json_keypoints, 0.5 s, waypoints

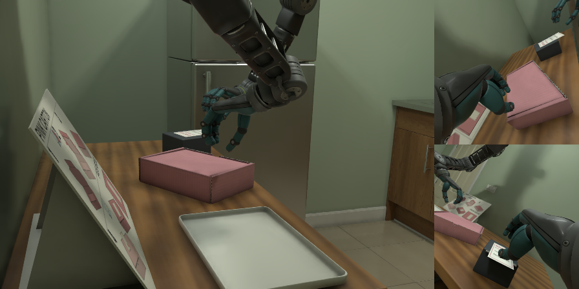R 164 -265 134, 15 71 -69, 31 63 71, 34, tips 15 22 124, 21 71 125, 4 71 125, -13 72 122. L -25 120 136, 29 -4 -96, -95 14 -29, 25, tips 15 -27 124, 21 -67 125, 4 -67 125, -12 -68 121. Base. Camera -417 1053 365, 39 -89 -23, -91 -40 2
{"right": {"points": [145.7, -349.7, 216.8, 155.5, -282.2, 114.5, 172.4, -248.0, 153.1], "thumb": [14.8, 21.8, 124.4], "index": [21.3, 71.0, 125.4], "middle": [4.4, 71.1, 125.3], "ring": [-12.9, 72.1, 122.0]}, "left": {"points": [-59.6, 124.8, 250.7, -46.4, 122.7, 129.3, -3.9, 116.4, 142.4], "thumb": [15.1, -26.9, 124.1], "index": [20.6, -67.1, 125.1], "middle": [4.3, -66.5, 124.8], "ring": [-12.2, -67.7, 121.4]}, "base": [0.0, 0.0, 0.000]}

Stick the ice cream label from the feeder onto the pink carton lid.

{"right": {"points": [141.2, -369.9, 178.5, 157.4, -299.0, 79.3, 175.4, -267.8, 119.2], "thumb": [14.8, 22.0, 124.4], "index": [21.3, 70.6, 125.4], "middle": [4.4, 71.0, 125.3], "ring": [-12.9, 71.7, 122.0]}, "left": {"points": [-59.4, 125.1, 250.7, -46.1, 122.9, 129.4, -3.8, 116.7, 142.4], "thumb": [15.3, -26.9, 124.1], "index": [20.6, -67.2, 125.1], "middle": [4.3, -66.7, 124.9], "ring": [-12.3, -67.6, 121.5]}}
